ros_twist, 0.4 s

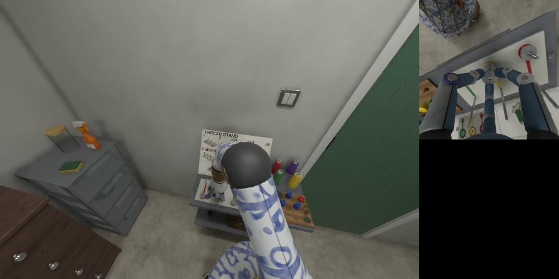R 401 247 64, -1 -1 -100, 77 64 -1, 22, tips 0 -18 146, 18 9 146, -16 10 145. Base. Camera 21 177 784, 73 23 -65, 30 -95 0

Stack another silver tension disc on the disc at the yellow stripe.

twist: {linear: {x: 0.001, y: 0.001, z: -0.008}, angular: {x: 0.00, y: 0.00, z: 0.00}}
gripper: {position: 0.008}
thumb: {thumb_x: 0.000, thumb_y: 0.000, thumb_z: 0.000}
index: {index_x: 0.000, index_y: 0.000, index_z: 0.000}
middle: {middle_x: 0.000, middle_y: 0.000, middle_z: 0.000}
cmd_vel: {linear: {x: 0.000, y: 0.000}, angular: {z: 0.000}}
